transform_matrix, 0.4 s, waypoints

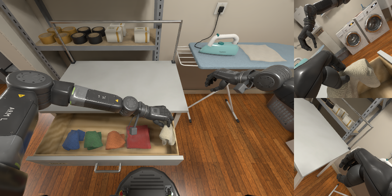R 494 -318 974, 21 12 -97, 86 46 24, 18, tips 15 31 125, 21 63 126, 4 63 125, -13 63 122, -27 65 109. L 349 -99 854, 0 -42 -91, 1 91 -42, 9, tips 17 -31 125, 21 -54 126, 4 -54 126, -13 -53 121, -28 -49 109. Base. Head 0 49. Camera 87 -2 1385, 63 0 -77, 0 -100 0
right matrix: -0.470 0.857 0.211 0.494 0.883 0.455 0.116 -0.318 0.004 0.241 -0.971 0.974; gripper: 0.018; thumb: 0.015 0.031 0.125; index: 0.021 0.063 0.126; middle: 0.004 0.063 0.125; ring: -0.013 0.063 0.122; little: -0.027 0.065 0.109
left matrix: -1.000 0.009 -0.004 0.349 0.010 0.908 -0.419 -0.099 -0.001 -0.419 -0.908 0.854; gripper: 0.009; thumb: 0.017 -0.031 0.125; index: 0.021 -0.054 0.126; middle: 0.004 -0.054 0.126; ring: -0.013 -0.053 0.121; little: -0.028 -0.049 0.109
base: 0.000 0.000 0.000
head: -0.001 0.849

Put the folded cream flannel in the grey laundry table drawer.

right matrix: -0.470 0.857 0.211 0.494 0.883 0.455 0.117 -0.318 0.004 0.241 -0.971 0.974; gripper: 0.017; ring: -0.012 0.064 0.122; little: -0.028 0.066 0.109
left matrix: -1.000 0.008 -0.003 0.349 0.009 0.908 -0.419 -0.111 -0.001 -0.419 -0.908 0.836; gripper: 0.000; thumb: 0.017 -0.052 0.118; index: 0.020 -0.041 0.121; middle: 0.004 -0.048 0.123; ring: -0.012 -0.052 0.121; little: -0.027 -0.050 0.109
